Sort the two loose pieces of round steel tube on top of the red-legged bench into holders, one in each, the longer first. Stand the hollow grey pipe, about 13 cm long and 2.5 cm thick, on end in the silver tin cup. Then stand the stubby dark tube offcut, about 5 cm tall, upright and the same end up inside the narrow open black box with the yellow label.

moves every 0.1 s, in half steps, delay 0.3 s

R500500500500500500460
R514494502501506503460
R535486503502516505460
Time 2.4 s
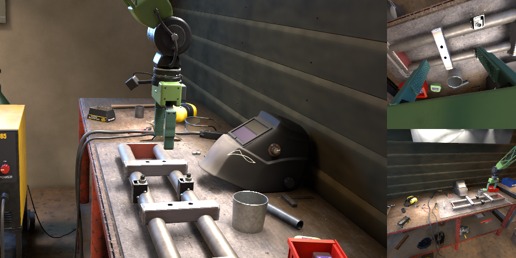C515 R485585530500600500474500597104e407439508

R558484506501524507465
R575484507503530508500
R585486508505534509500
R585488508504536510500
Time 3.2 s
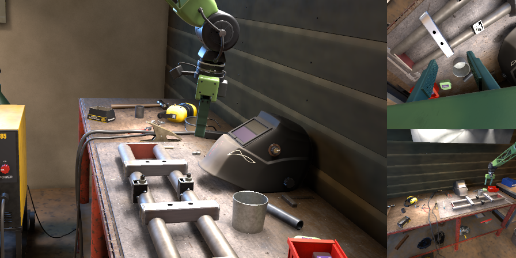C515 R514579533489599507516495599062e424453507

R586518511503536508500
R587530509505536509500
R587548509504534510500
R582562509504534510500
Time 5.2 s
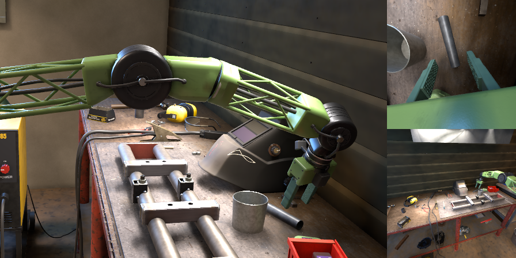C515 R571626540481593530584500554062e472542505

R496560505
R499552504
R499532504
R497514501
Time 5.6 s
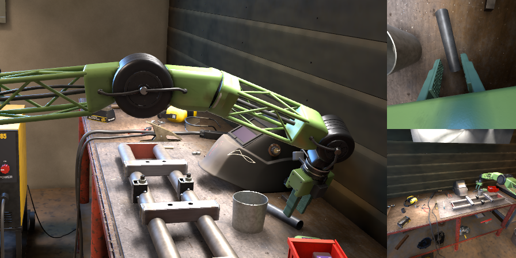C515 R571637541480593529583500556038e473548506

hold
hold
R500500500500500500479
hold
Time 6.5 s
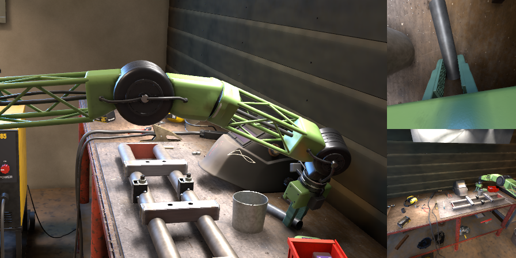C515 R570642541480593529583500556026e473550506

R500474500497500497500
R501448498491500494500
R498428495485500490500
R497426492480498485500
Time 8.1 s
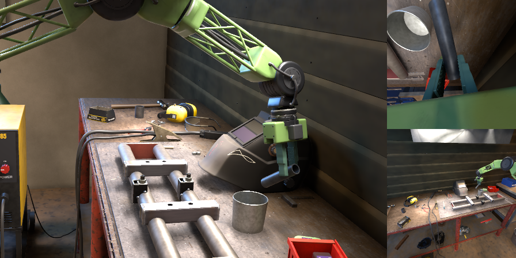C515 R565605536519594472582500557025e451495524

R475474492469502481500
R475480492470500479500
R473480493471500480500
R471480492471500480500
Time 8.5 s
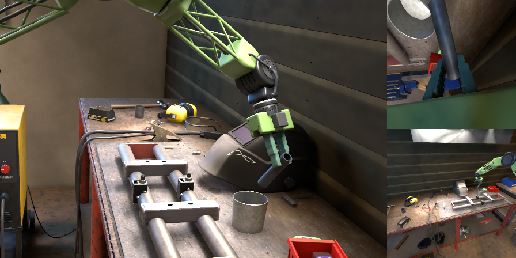C515 R560599533533582453582500557025e444488531

R469486492469500481500
R468488494469502481500
R468488494470502479500
R470490494471500480500
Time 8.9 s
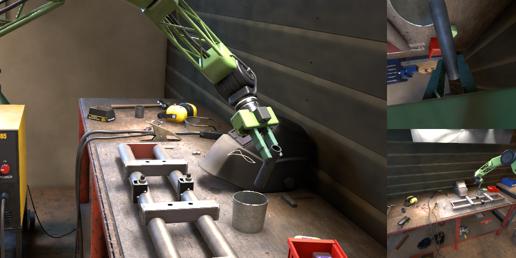C515 R553594532546561435582500558025e440484537

R475494497478500485500
R482496497485500490500
R489498500491500494500
R496498500
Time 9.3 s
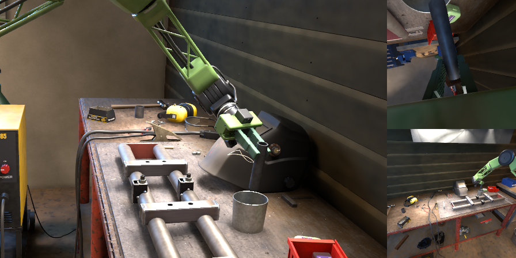C515 R547592531552541426582500558025e438486543

hold
hold
hold
R500522500
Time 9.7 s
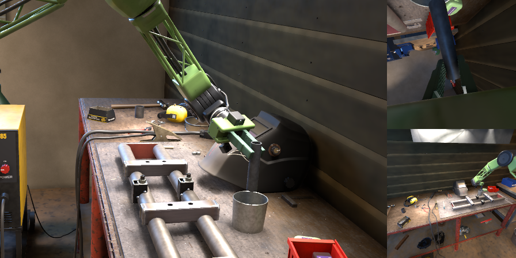C515 R545592530554535423582500557025e438486544

R500546500
R502568501
R500580500
R499578502
R499566502
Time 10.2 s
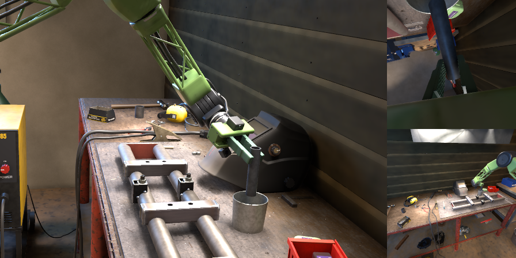C515 R545599530554535423582500557025e441492545

R500542500
R500526500
R500510500
hold
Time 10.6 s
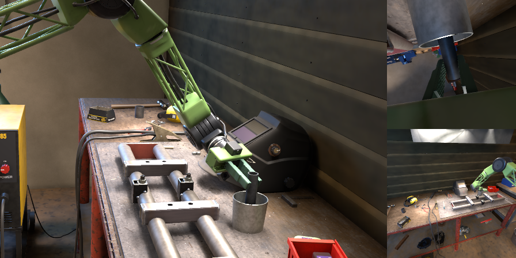C515 R545614530554535423582500557025e446502548

hold
R498502499500500500522
hold
R500502500
hold
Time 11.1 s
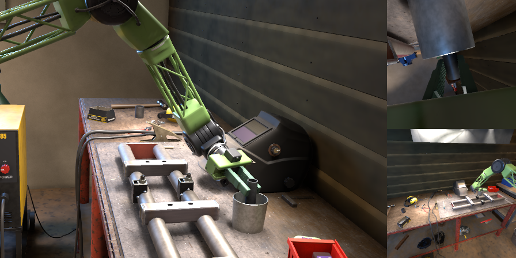C515 R545616530554535423582500558025e446503548

hold
hold
R495488507
R486470518
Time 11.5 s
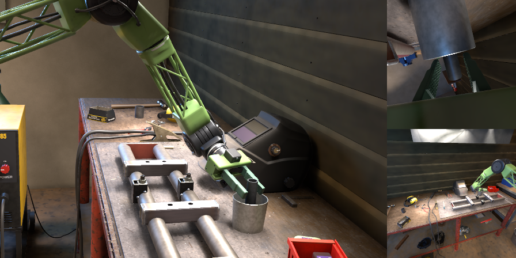C515 R545617530554535423582500558048e446504548

R478450528502500501500
R474438533502498505500
R475444524506494511500
R482462508512488518500
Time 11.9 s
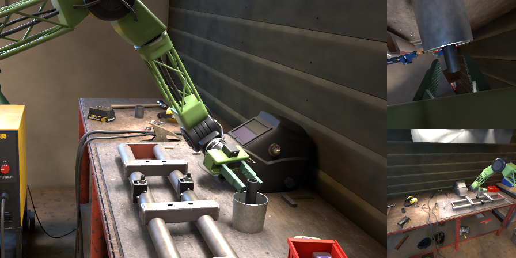C515 R542611534554536424582500558048e443498549

R488478493516484524500
R488486487517482526500
R488486487517482528500
R491486485517484528500
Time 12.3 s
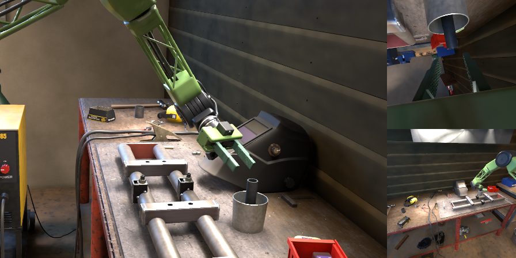C515 R538601536555551433575506566048e435484546

R488486487517484526500
R486486488517482526500
R486484486517482526500
R488486487517484526500
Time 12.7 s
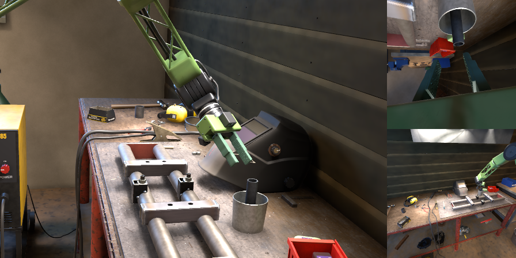C515 R535599534551567446565511575048e431471536

R489488489514486523500
R490488494510488517500
R493494495506494511500
hold
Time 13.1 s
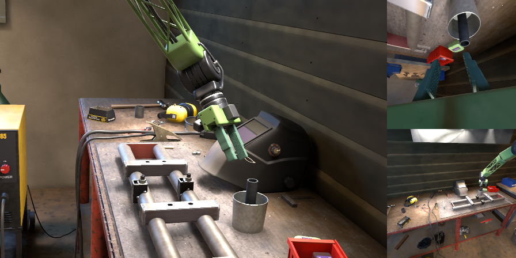C515 R532595531542582461553513584048e428463526

R500500500502498501500
R499500502
hold
B500502502
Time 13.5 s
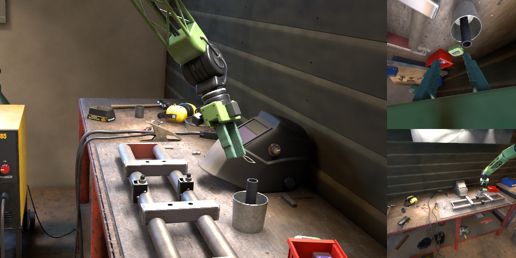C515 R532595530540585465549513586048e427461524

B500508507
B500516515
B500525524
B501534531
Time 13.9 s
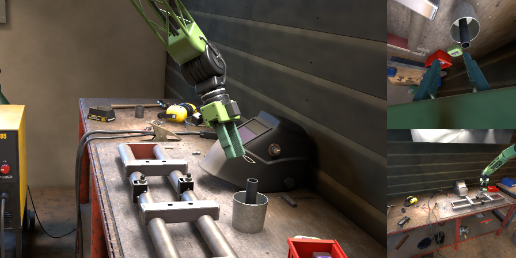C515 R531595533540585466548512587048e426461526

B502542537
B503548543
B506554549
B509559553
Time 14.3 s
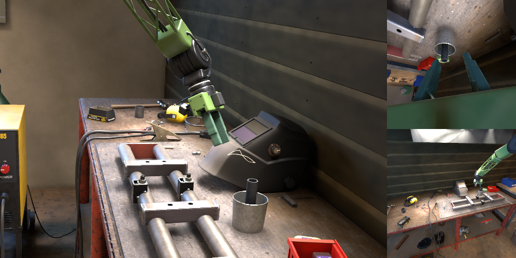C515 R521595569543585470540512591048e417461552

B511562556
B514564558
B518565560
B521564560
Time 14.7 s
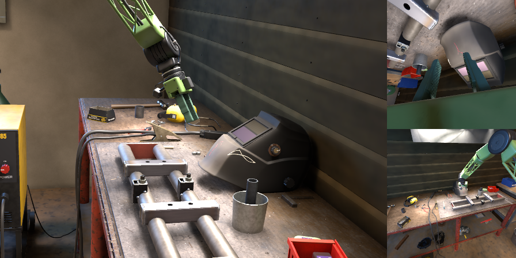C515 R498595632547585477525512596048e399461598

B523562558
R501498498 B524558556
B526553553
B526547549
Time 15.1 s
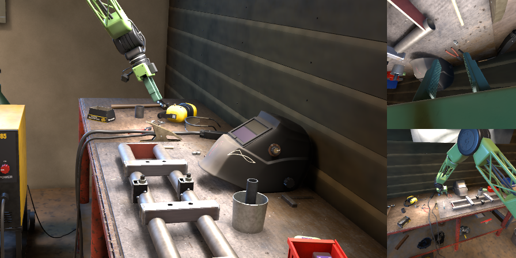C515 R466595699551585486507513599048e374461648

B524541543
B522534537
B519528531
B515521524
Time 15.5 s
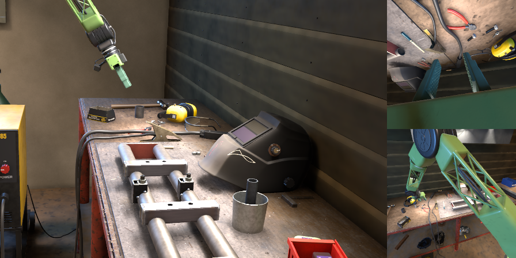C515 R430594755553585494490513599048e351461686

B510513516
B505506508
hold
hold
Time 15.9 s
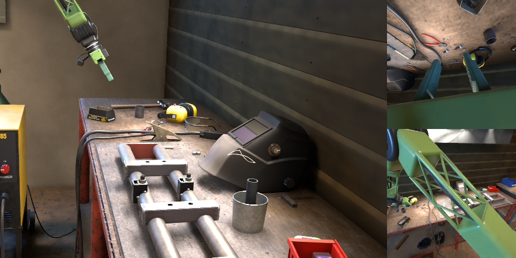C515 R415595776553585498484513598048e339461704

hold
hold
R503502503499500502514
R514508519499496508500
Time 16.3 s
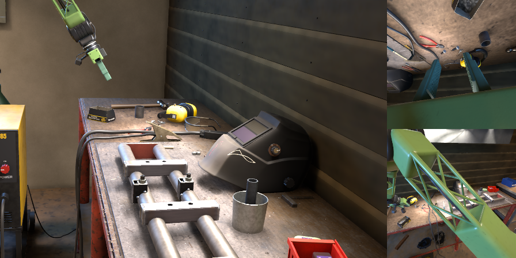C515 R415594776553585498484512598048e338461704

R529518535498490514500
R543530550498488521500
R550534559497486525500
R553538567498484527500
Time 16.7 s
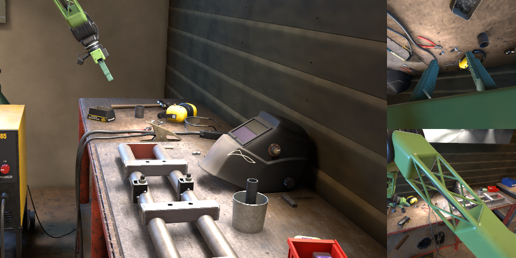C515 R418596780548588499479512597062e342465706

R552540568497482529500
R552542564497482529500
R550544563498484527500
R547542555499486523500
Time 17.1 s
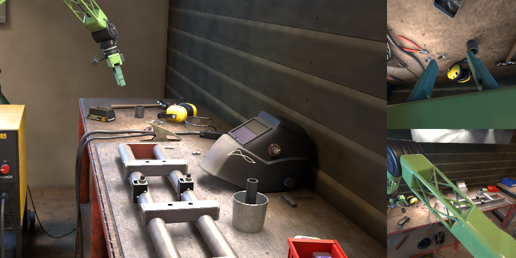C515 R429604794528596501466509594062e355483713

R539542548498488521500
R535540542499490519500
R531538536498492514500
R526532528500492511500
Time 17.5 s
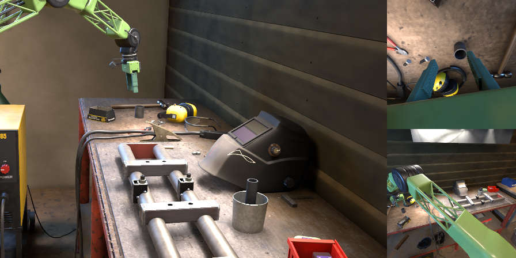C515 R439613806509600501455504589062e368509720

R512518518500496506500
hold
R500500500500500500500
hold
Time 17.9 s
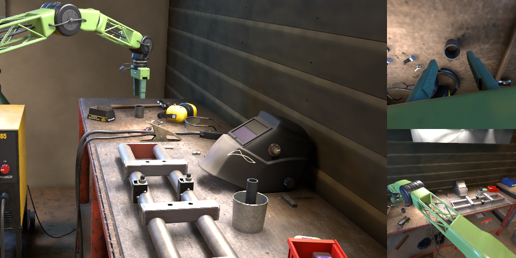C515 R445620813500600500450500587062e374531724

R500504500
R500516500
R500534500
R503556499
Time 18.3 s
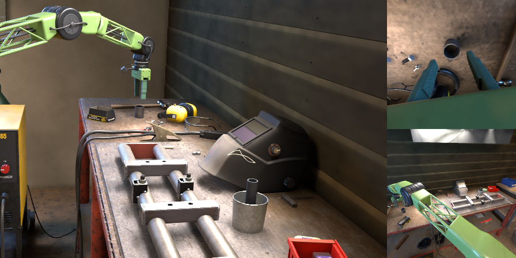C515 R445620813500600500450500587062e375532724

R503568499
R503562499
R502544501
R500520500
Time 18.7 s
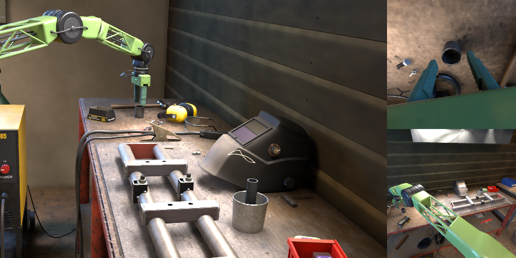C515 R445631812500600500450500587062e376538725

R498508499
hold
hold
R502500501500500500472
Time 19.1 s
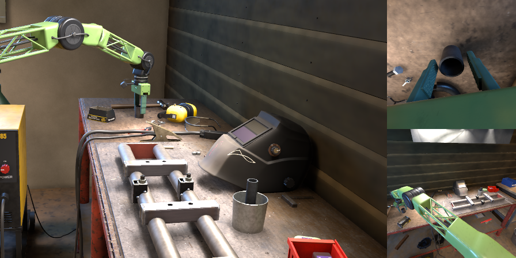C515 R445638812500600500450500587062e376541726

hold
R500500500
hold
hold
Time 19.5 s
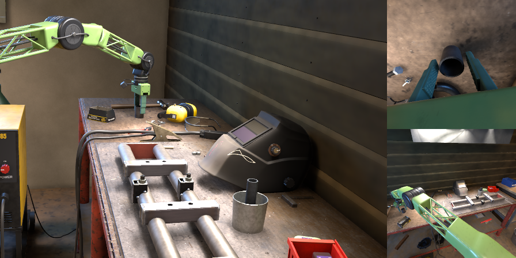C515 R445638812500600500450500587042e376541726

hold
hold
R500482500
R498458499500498500500
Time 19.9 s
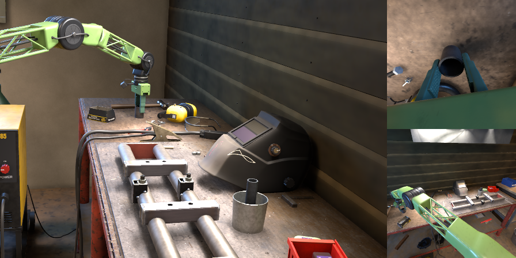C515 R445638812500600500450500587042e376541726

R491432494500494500500
R480418490500490500500
R460424477500484500500
R443442466500476500500
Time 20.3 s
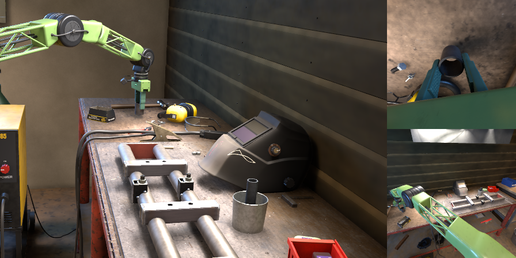C515 R444627812500600500447500585042e375535725

R430462459499470502500
R423480456499468502500
R422494453500468500500
R420498453500468500500
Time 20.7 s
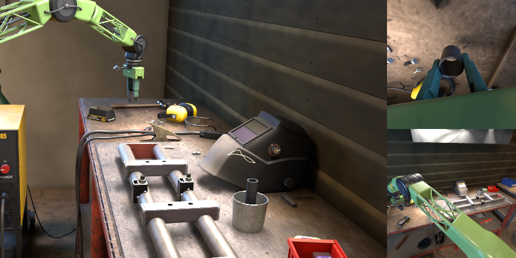C515 R433617805500600500434500575042e368509720

R421504455497468501500
R423510456497468501500
R437512464499474502500
R455510473500482500500
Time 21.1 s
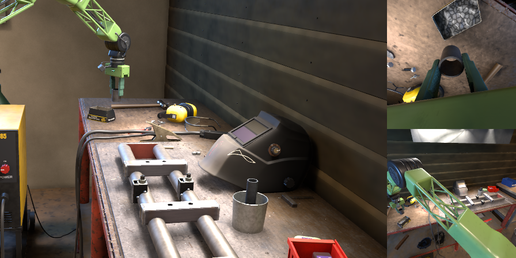C515 R415617795500600500417500556042e358490716

R476508486500490500500
hold
hold
hold
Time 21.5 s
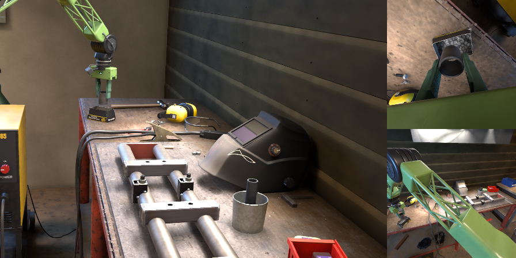C515 R404619789500600500410500543042e353483714

R500524504
R499552508
R500568506
R499566502
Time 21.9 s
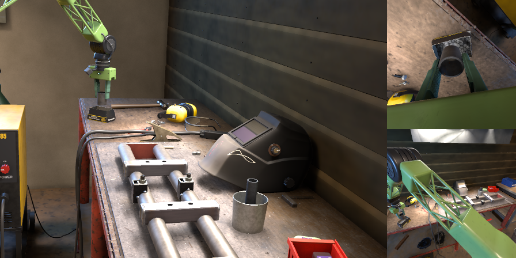C515 R404621789500600500410500543042e354485715

R501550498
R500534500
R500514500
hold
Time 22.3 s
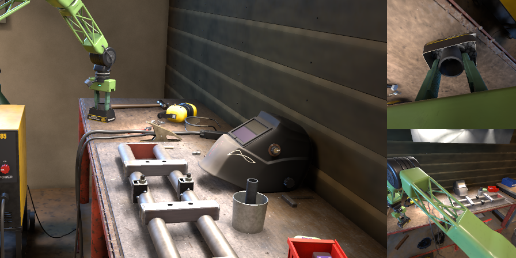C515 R404636790500600500410500543042e356493719

hold
R500502500500500500513
hold
hold
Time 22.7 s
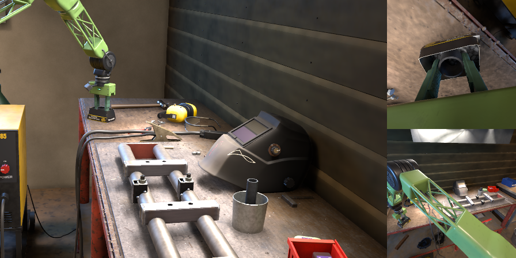C515 R404637790500600500410500543042e357495720

hold
R500488500
R500466500
R500438500
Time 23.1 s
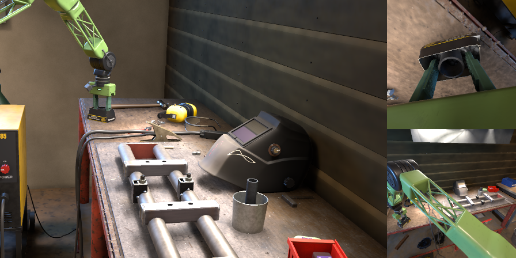C515 R404637790500600500410500543055e357495720

R500418500
R500410500
R500408500
R500422500
